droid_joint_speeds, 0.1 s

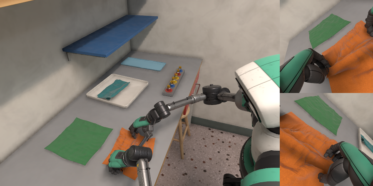R joints 72 40 -64 108 36 -81 59, 583 -103 15, 0 1 -100, 100 0 0, 52, tips 15 15 124, 21 76 125, 4 87 125, -13 78 122, -27 88 110. L joints 72 43 -63 110 40 -73 59, 583 90 30, 4 -11 -99, -100 8 -5, 0, tips 15 -52 119, 22 -59 125, 4 -56 125, -12 -52 122, -28 -54 109. Torso joints 151. Base. Camera 277 526 760, 35 -75 -56, -92 -40 -5

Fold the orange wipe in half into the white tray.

[0.00, 0.00, 0.00, 0.00, 0.00, 0.00, 0.00, 0.65, 0.000, 0.016, 0.001, 0.005, -0.013, 0.000, 0.000, -0.013, 0.000, 0.000, -0.022, 0.000, 0.000, 0.000, 0.000, 0.00, 0.00, 0.00, 0.00, 0.00, 0.00, 0.00, 1.00, 0.000, 0.000, 0.000, 0.000, 0.000, 0.000, 0.000, 0.000, 0.000, 0.000, 0.000, 0.000, 0.000, 0.000, 0.000, 0.000, 0.000, 0.000, 0.00]
